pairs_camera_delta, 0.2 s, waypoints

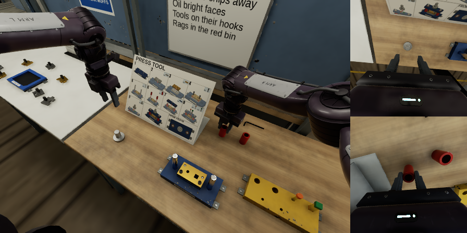R 223 53 753, 0 66 75, 77 48 -43, 31. L -251 -61 645, 0 66 75, 86 38 -33, 49. Base. Camera 666, 0 -66 -75

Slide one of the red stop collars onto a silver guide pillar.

R: position x=-14 y=+1 z=-38 rotation rx=-0.1 ry=-2.0 rz=-2.3 grip=-31 | L: position x=+0 y=+0 z=-1 | base forward=+0 left=+0 turn_left=+0.0
